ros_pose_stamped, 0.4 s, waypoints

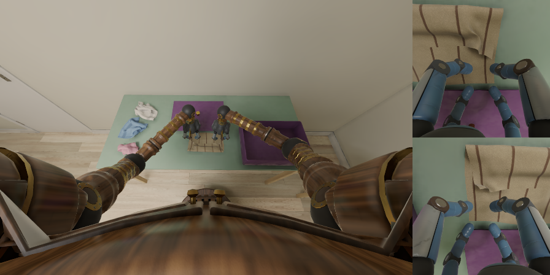R 618 -106 844, -1 0 -100, 71 70 0, 53, tips 0 -36 179, 36 0 179, 0 36 178, -36 0 179. L 626 106 845, 0 0 -100, -70 71 0, 54, tips 0 37 179, 37 0 179, 0 -37 179, -37 0 179. Base. Head 0 62. Camera 102 0 1786, 46 0 -89, 0 -100 0
right_pose: {position: {x: 0.6177, y: -0.1056, z: 0.8442}, orientation: {x: -0.385, y: -0.923, z: 0.001, w: 0.002}}
right_gripper: {position: 0.0533}
right_thumb: {thumb_x: 0.0000, thumb_y: -0.0365, thumb_z: 0.1787}
right_index: {index_x: 0.0365, index_y: 0.0000, index_z: 0.1787}
right_middle: {middle_x: 0.0000, middle_y: 0.0365, middle_z: 0.1784}
right_ring: {ring_x: -0.0363, ring_y: 0.0000, ring_z: 0.1790}
left_pose: {position: {x: 0.6264, y: 0.1060, z: 0.8446}, orientation: {x: -0.380, y: 0.925, z: 0.000, w: 0.000}}
left_gripper: {position: 0.0544}
left_thumb: {thumb_x: 0.0000, thumb_y: 0.0370, thumb_z: 0.1790}
left_index: {index_x: 0.0373, index_y: -0.0001, index_z: 0.1787}
left_middle: {middle_x: 0.0000, middle_y: -0.0370, middle_z: 0.1788}
left_ring: {ring_x: -0.0374, ring_y: 0.0000, ring_z: 0.1785}
base: {forward: 0.0000, left: 0.0000, turn_left: 0.000}
head: {pan: 0.000, tilt: 1.083}

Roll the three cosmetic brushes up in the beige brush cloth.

right_pose: {position: {x: 0.6172, y: -0.1039, z: 0.8195}, orientation: {x: -0.385, y: -0.923, z: 0.001, w: 0.002}}
right_gripper: {position: 0.0543}
right_thumb: {thumb_x: 0.0000, thumb_y: -0.0368, thumb_z: 0.1788}
right_index: {index_x: 0.0370, index_y: 0.0000, index_z: 0.1790}
right_middle: {middle_x: 0.0003, middle_y: 0.0371, middle_z: 0.1784}
right_ring: {ring_x: -0.0368, ring_y: 0.0000, ring_z: 0.1793}
left_pose: {position: {x: 0.6284, y: 0.1056, z: 0.8198}, orientation: {x: -0.380, y: 0.925, z: 0.000, w: 0.000}}
left_gripper: {position: 0.0546}
left_thumb: {thumb_x: 0.0000, thumb_y: 0.0369, thumb_z: 0.1788}
left_index: {index_x: 0.0369, index_y: -0.0001, index_z: 0.1787}
left_middle: {middle_x: 0.0000, middle_y: -0.0366, middle_z: 0.1783}
left_ring: {ring_x: -0.0368, ring_y: 0.0000, ring_z: 0.1785}
base: {forward: 0.0000, left: 0.0002, turn_left: 0.000}
head: {pan: 0.002, tilt: 1.083}
